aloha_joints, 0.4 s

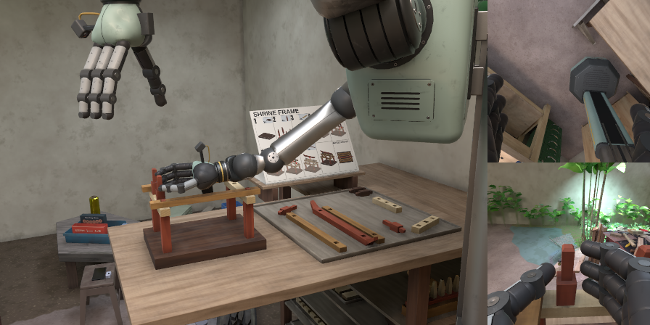R joints 48 41 -90 83 23 5 145, 687 -72 212, 73 68 -11, 69 -71 14, 25, tips 0 -23 145, 23 21 146, 0 20 146, -23 21 147. L joints -15 138 28 121 -67 41 -121, 429 316 485, 0 0 -100, 0 -100 0, 126, tips 0 76 145, 23 -74 147, 0 -74 147, -23 -74 147. Torso joints 926. Base. Camera -62 863 559, 46 -86 -24, -89 -46 -3
[-0.259, 2.400, 0.495, 2.117, -1.166, 0.712, -2.119, 1.00, 0.000, 0.076, 0.145, 0.023, -0.074, 0.147, 0.000, -0.074, 0.147, -0.023, -0.074, 0.147, 0.841, 0.721, -1.562, 1.449, 0.407, 0.095, 2.524, 0.20, 0.000, -0.023, 0.145, 0.023, 0.021, 0.146, 0.000, 0.020, 0.146, -0.023, 0.021, 0.147, 0.926, 0.000, 0.000, 0.000]

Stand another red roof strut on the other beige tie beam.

[-0.258, 2.400, 0.496, 2.118, -1.166, 0.712, -2.118, 1.00, 0.000, 0.076, 0.145, 0.023, -0.074, 0.147, 0.000, -0.074, 0.147, -0.023, -0.074, 0.147, 0.839, 0.753, -1.560, 1.487, 0.406, 0.090, 2.521, 0.25, 0.000, -0.025, 0.145, 0.023, 0.024, 0.146, 0.000, 0.024, 0.146, -0.023, 0.024, 0.147, 0.926, 0.000, 0.000, 0.000]
